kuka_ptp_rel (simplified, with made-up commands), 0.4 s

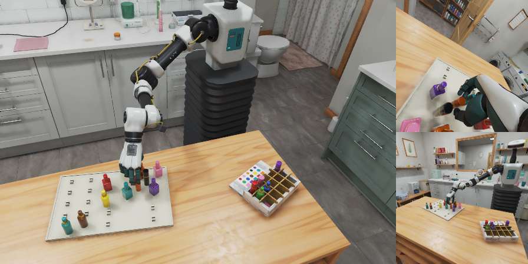R joints 12 58 80 43 -58 22, 469 -632 83, 3 -2 -100, 89 -46 4, 30, tips 15 24 124, 23 69 125, 6 70 125, -10 40 66, -22 39 59. Torso joints 386. Base. Camera 1196 -789 923, -67 37 -64, 44 90 6

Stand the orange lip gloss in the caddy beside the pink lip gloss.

GRIP(15.9)
SET_thumb({thumb_x 0.8, thumb_y 6.7, thumb_z 0.0})
SET_index({index_x -2.0, index_y -7.1, index_z 0.0})
SET_middle({middle_x -1.3, middle_y -6.5, middle_z 0.0})
